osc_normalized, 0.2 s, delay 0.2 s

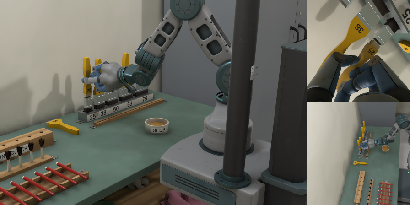R 672 -18 162, 96 11 -25, -11 99 3, 11, tips 0 -13 157, -15 0 128, 0 17 161, 23 0 97. Base. Camera -534 1012 615, 62 -72 -33, -75 -66 2

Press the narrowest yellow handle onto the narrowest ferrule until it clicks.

[0.003, -0.007, -0.032, 0.001, -0.002, 0.009, 1.00, 0.000, 0.000, 0.000, 0.000, 0.000, 0.000, 0.000, 0.000, 0.000, 0.000, 0.000, 0.000, 0.000, 0.000, 0.000]
